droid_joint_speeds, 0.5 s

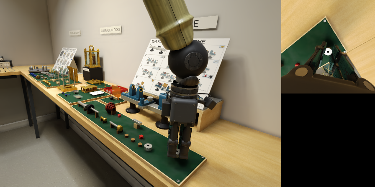R joints 135 -5 -20 114 -141 29 10, 655 -357 48, 0 0 -100, -83 -56 0, 20. Torso joints 689. Base. Camera 312 -524 305, 72 63 -29, 67 -74 3

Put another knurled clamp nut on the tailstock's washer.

[0.00, -0.15, 0.08, -0.37, -0.23, 0.34, -0.69, 1.00, -0.001, 0.000, 0.000, 0.000]
